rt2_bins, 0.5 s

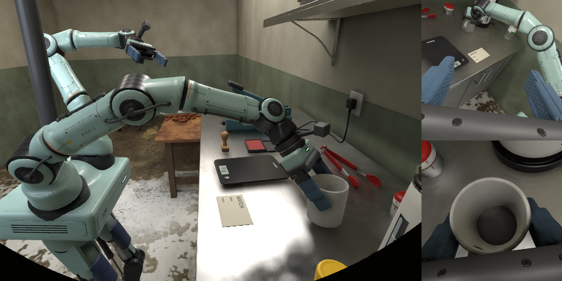R 676 -289 995, 55 -41 -73, -60 -80 0, 82. L 224 164 1272, 54 -78 -31, -75 -61 25, 94. Camera 411 -762 1322, 1 93 -37, 100 -3 -3

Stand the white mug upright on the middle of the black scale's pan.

0 95 209 149 128 128 176 81 128 128 128 128 128 128 0
